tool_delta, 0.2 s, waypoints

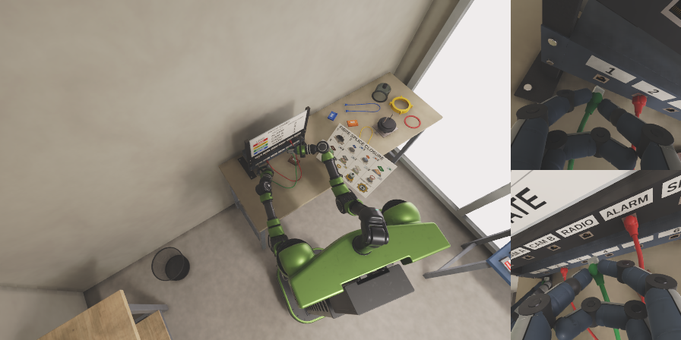R 149 1526 898, -56 71 43, 81 38 44, 0, tips 0 -12 148, 12 10 144, -12 -22 97. L -30 1631 820, -26 70 67, 70 -35 63, 0, tips 0 10 146, 12 -13 147, -12 22 97. Base. Camera 2552, -4 89 45, 100 5 0

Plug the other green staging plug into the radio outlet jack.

R500500500499500500500t500511496i500485493m500500499 L507502509500501500500t500490496i500516493m500500500 B500500500
